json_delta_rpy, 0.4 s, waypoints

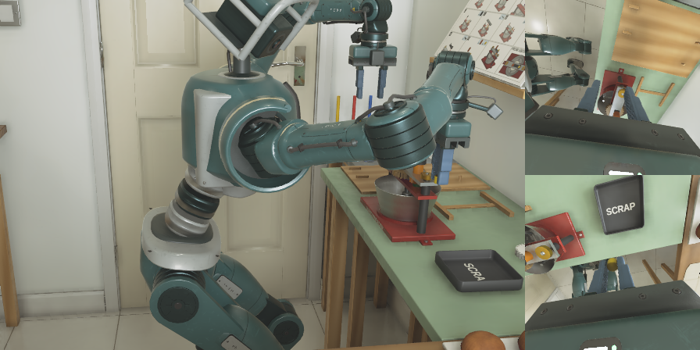R 383 -258 199, 0 1 -100, -4 -100 -1, 18. L 382 168 274, 0 0 -100, 100 -3 0, 44. Base. Camera -144 -1285 579, 16 93 -33, 99 -17 1

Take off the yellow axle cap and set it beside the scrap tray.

{"right": {"position": {"x": -11.2, "y": -48.2, "z": -64.9}, "rotation": {"roll": -0.3, "pitch": 0.1, "yaw": 0.0}, "grip": 0.00}, "left": {"position": {"x": 18.7, "y": -79.1, "z": -14.4}, "rotation": {"roll": -2.1, "pitch": -0.1, "yaw": 0.0}}, "base": {"forward": -0.1, "left": 0.0, "turn_left": 0.0}}
